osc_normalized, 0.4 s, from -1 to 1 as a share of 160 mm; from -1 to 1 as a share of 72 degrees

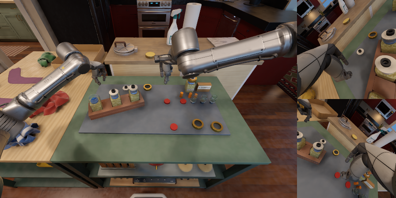R 629 -73 238, 0 0 -100, 98 20 0, 22, tips 14 24 134, 17 77 135, 7 47 80, -11 43 71. L 714 275 155, -2 1 -100, -94 35 2, 14, tips 15 -28 134, 17 -69 135, 7 -47 79, -11 -43 70. Base. Head 0 46. Camera 137 1 600, 69 0 -72, 0 -100 0

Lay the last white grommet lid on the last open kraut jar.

[-0.013, -0.564, 0.059, 0.000, 0.000, 0.000, 0.58, 0.000, 0.000, 0.000, 0.000, 0.000, 0.000, 0.000, 0.000, 0.000, 0.000, 0.000, 0.000, 0.312, -0.387, -0.281, 0.003, -0.001, -0.107, 0.75, 0.001, -0.013, 0.000, -0.006, -0.001, -0.001, -0.001, -0.002, 0.000, -0.002, -0.001, 0.001, 0.000, 0.000, 0.000, 0.000, 0.000]
